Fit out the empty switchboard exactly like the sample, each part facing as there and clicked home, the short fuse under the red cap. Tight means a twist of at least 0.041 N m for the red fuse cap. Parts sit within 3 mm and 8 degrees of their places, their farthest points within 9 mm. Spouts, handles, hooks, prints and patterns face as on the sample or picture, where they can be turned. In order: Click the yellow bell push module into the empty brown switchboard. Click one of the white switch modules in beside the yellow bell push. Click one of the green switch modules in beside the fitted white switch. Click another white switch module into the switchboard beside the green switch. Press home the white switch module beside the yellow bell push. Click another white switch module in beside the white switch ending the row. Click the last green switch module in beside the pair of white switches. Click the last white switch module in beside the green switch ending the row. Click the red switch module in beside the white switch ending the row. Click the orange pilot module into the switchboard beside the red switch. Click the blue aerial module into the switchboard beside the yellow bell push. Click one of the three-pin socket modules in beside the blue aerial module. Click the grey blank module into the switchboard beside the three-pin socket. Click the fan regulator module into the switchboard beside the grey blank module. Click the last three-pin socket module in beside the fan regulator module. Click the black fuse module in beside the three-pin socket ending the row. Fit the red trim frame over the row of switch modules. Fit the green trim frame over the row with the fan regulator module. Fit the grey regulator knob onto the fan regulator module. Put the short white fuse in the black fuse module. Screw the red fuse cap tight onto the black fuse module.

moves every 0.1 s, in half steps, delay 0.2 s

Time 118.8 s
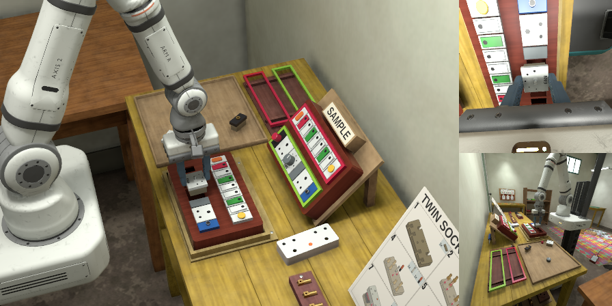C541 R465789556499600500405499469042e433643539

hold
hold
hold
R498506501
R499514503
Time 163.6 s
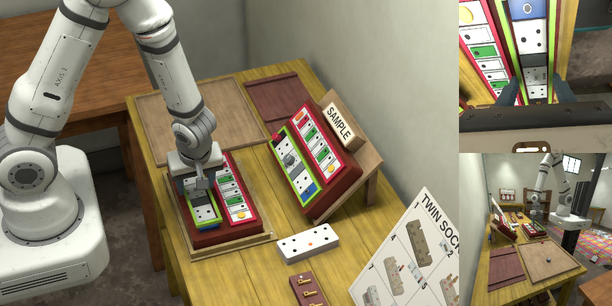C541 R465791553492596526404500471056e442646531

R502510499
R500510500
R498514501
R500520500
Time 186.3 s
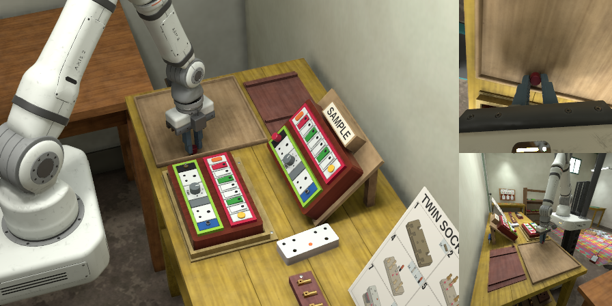C541 R461806604499600500579501561018e437662574

hold
R500498500
R500486500
R499470498
R497440499
R498416494500494500500
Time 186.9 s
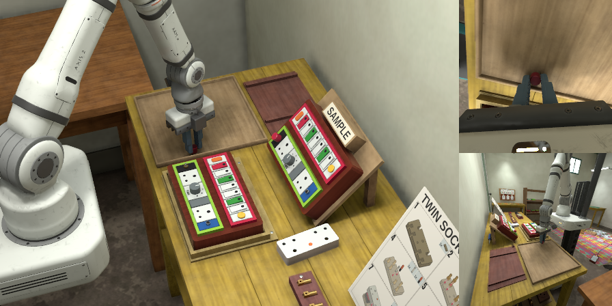C541 R461806604499600500579501561018e437662573

R498414480500474500500
R496434463500448500500
R495464447500424500500
R495488434500406500500
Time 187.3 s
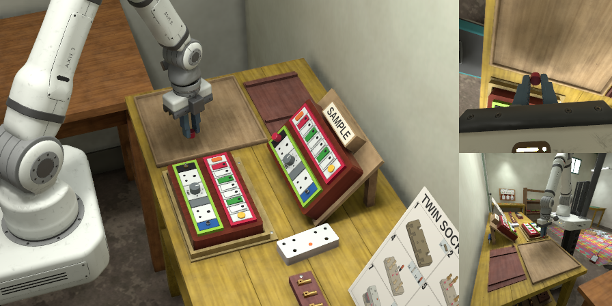C541 R461791602499600500575500566018e430652565

R495500426500396500500
R495502426499394498500
R493500429499398498500
R493500435500406500500
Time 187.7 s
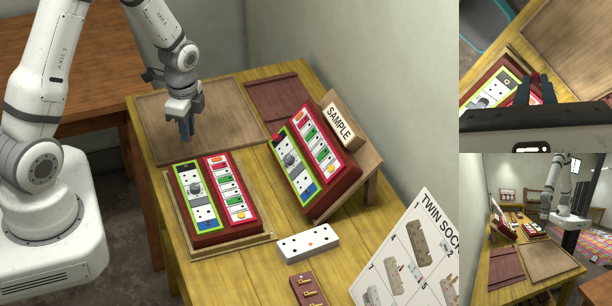C541 R460787590499600500525500597018e428647556

R497500453500432500500
R499502471500458500500
R498504488
R499504498500494500500
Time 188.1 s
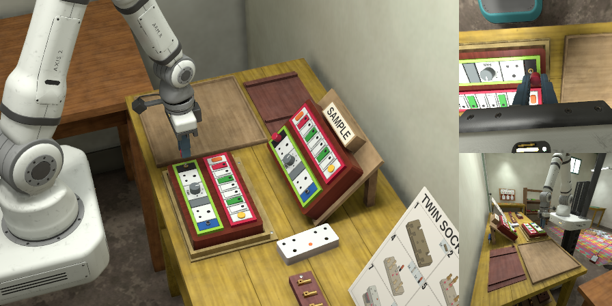C541 R458787578499600500464499593018e428644550

R500502500
hold
hold
R503512501
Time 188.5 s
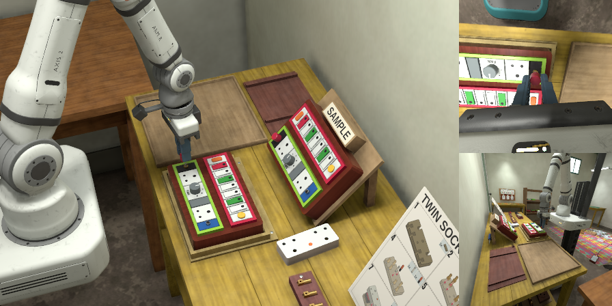C541 R458788576500600500456500590018e429644550

R503524501
R503526501
R503518501
R500512500
R500510500
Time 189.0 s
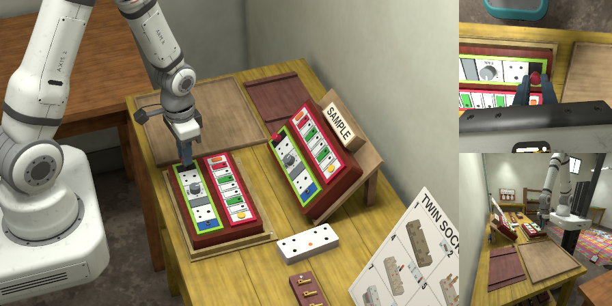C541 R459791576499600500456500590018e431646552

R500510500
R500508500500506500500
R500510500500546500500
R500510500498588501500
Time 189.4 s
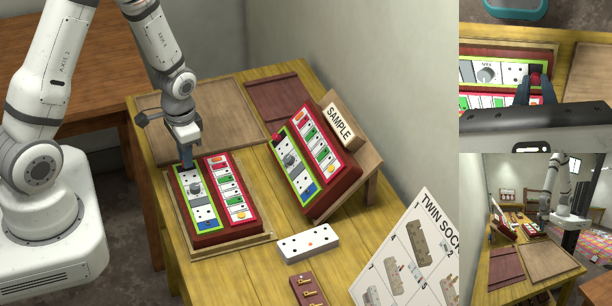C541 R459793576500600500456500590018e433647553

R500508500498614501500
R500506500500620500500
R500506500500624500500
R500506500500624500500
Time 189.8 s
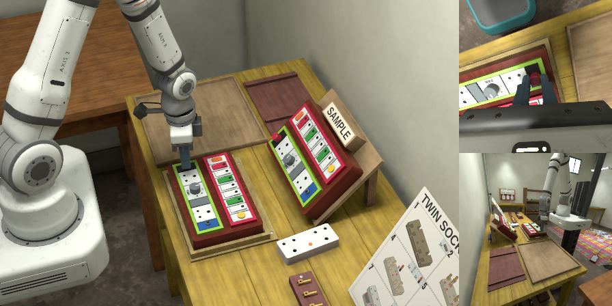C541 R459793576500600500503500600018e433648554

R498506501500622500500
R498506501500622500500
R498506501501622502500
R498506501501622502500
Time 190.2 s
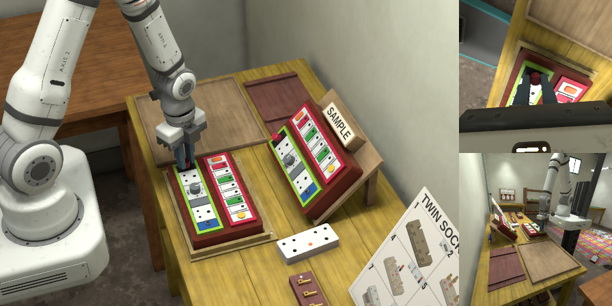C541 R459793576500600500576500565017e433647554

R499506503500622500500
R501506502500622500500
R501506502500622500500
R501504502501622502500
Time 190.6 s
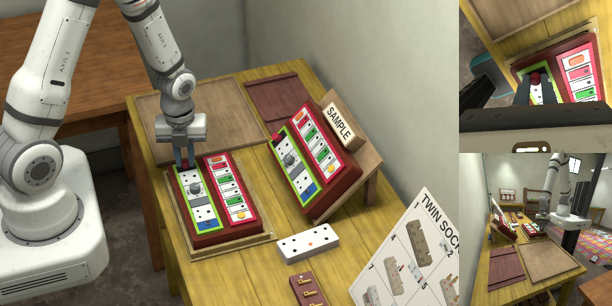C541 R458793576500600500599500487017e433647554

R501504502500622500506
R501504502500622500500
R501504502500622500500
R501504502500624500500
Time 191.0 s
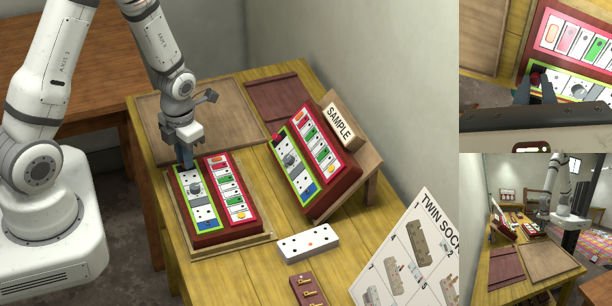C541 R458793576500600500558500418017e433647554

R501504502500624500500
R503504501500622500500
R503504501502622499500
R503504501502622499500
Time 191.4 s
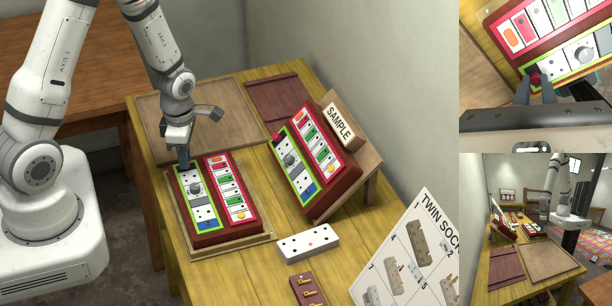C541 R458793576500600499478499402017e433648554

R503504501500622500500
R502504499500622500500
R502504499500622500500
R502504499500622500500
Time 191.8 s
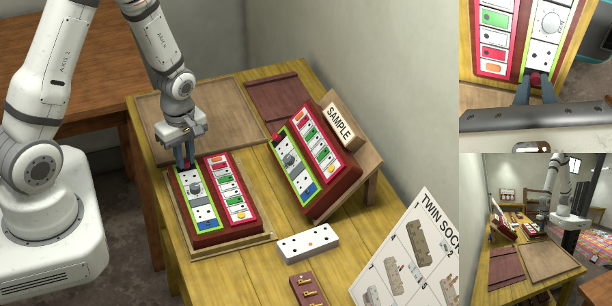C541 R458794576499600500413499450017e433648554

R502504499500622500500
R502504499500614500500
R500502500500576500500
R500502500500534500500
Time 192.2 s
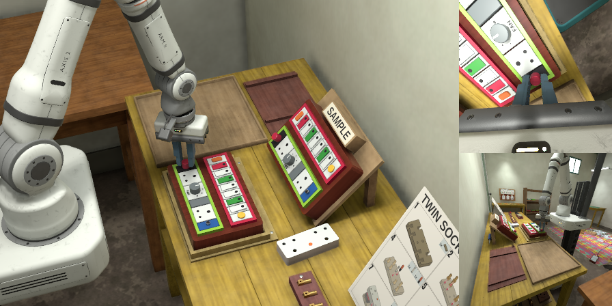C541 R459794576499600500405499531017e433648554

hold
hold
R500502500500500500510
R500500500500492500508
